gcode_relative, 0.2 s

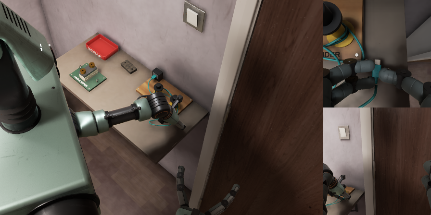R 410 -95 335, 70 71 7, 71 -70 4, 126, tips 0 -75 146, 12 74 147, -12 74 147. L 503 286 35, 41 19 -89, 38 -92 -3, 4, tips 0 11 131, 12 -11 133, -12 -9 130. Base. Camera 134 -403 1195, 24 54 -81, 93 -38 2

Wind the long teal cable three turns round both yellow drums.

T2 G91 G1 X-12.8 Y-23.6 Z4.6 A-2.6 B1.2 C-13.2 S0.0
